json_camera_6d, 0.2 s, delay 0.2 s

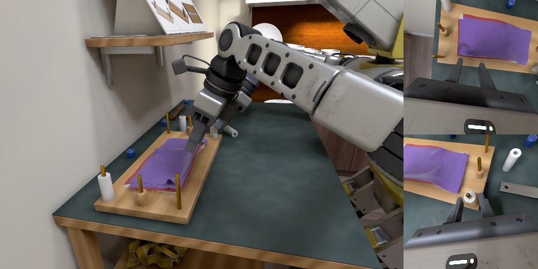R 46 -39 784, -61 77 18, -21 -38 90, 36. L -14 14 517, -38 79 48, 31 -38 87, 36. Base. Camera 342, -3 -92 -39
{"right": {"position": [0.046, -0.039, 0.784], "rotation": [-0.768, -0.507, -0.391, -0.209, -0.379, 0.902], "gripper": 0.036}, "left": {"position": [-0.014, 0.014, 0.517], "rotation": [-0.873, -0.478, 0.103, 0.310, -0.379, 0.872], "gripper": 0.036}, "base": [0.000, 0.000, 0.000]}

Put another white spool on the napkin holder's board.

{"right": {"position": [0.069, -0.066, 0.785], "rotation": [-0.779, -0.514, -0.358, -0.168, -0.380, 0.910], "gripper": 0.039}, "left": {"position": [-0.011, 0.012, 0.521], "rotation": [-0.873, -0.478, 0.103, 0.310, -0.379, 0.872], "gripper": 0.036}, "base": [0.000, 0.000, 0.000]}
